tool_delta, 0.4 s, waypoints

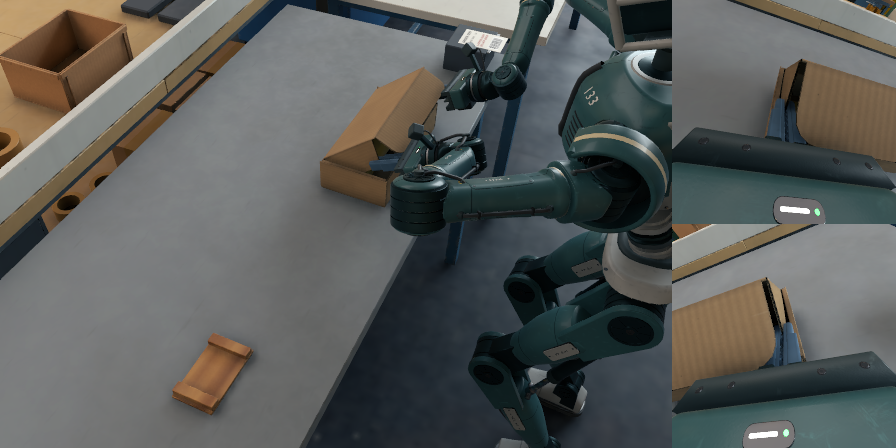R 201 945 1335, -79 45 42, 49 5 87, 2. L 78 941 1086, -81 43 40, 43 -4 90, 2. Base. Camera 1046, -1 72 70, 100 1 0

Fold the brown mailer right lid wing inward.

R499500501499499499498 L496499501499497500510 B500500500
